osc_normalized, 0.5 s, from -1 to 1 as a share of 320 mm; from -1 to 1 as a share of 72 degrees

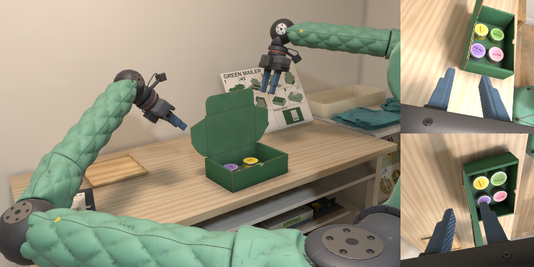R 848 -259 256, -3 34 -94, -100 -2 2, 35. L 832 111 209, 2 -71 -71, -100 -5 2, 35. Base. Camera -189 614 566, 82 -46 -33, -51 -86 -5

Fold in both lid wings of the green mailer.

[-0.006, 0.066, -0.196, -0.001, 0.000, -0.007, 0.36, 0.007, -0.146, -0.140, 0.000, 0.000, 0.000, 0.36, 0.000, 0.000, 0.000]
